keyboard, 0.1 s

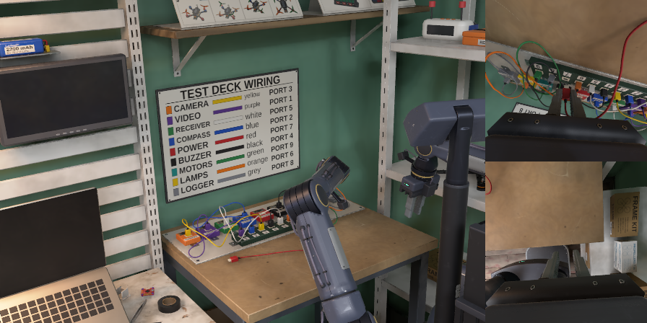R 471 691 1545, -11 98 17, 85 0 53, 27. L 176 731 1720, -32 73 60, -78 15 -60, 15. Base. Camera 821, -1 32 95, 100 5 0

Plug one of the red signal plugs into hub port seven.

L> a1 f2 w2 k1 e1 j2 x15
